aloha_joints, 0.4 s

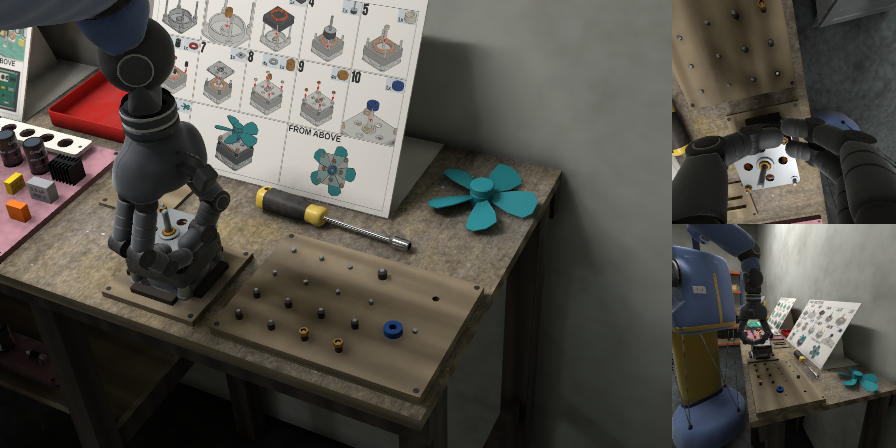R joints 119 23 -119 121 -63 14 -37, 628 -48 64, 0 -1 -100, -75 -66 1, 0, tips 0 -12 159, 15 6 158, -15 13 161. Torso joints 573. Camera 787 -917 766, 2 79 -62, 99 -9 -7
[2.069, 0.410, -2.071, 2.106, -1.105, 0.249, -0.653, 0.00, 0.000, -0.012, 0.159, 0.015, 0.006, 0.158, -0.015, 0.013, 0.161, 0.573]

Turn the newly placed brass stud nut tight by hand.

[2.034, 0.428, -2.023, 2.115, -1.155, 0.234, 0.122, 0.00, 0.000, -0.006, 0.154, 0.015, 0.004, 0.157, -0.015, 0.003, 0.156, 0.574]
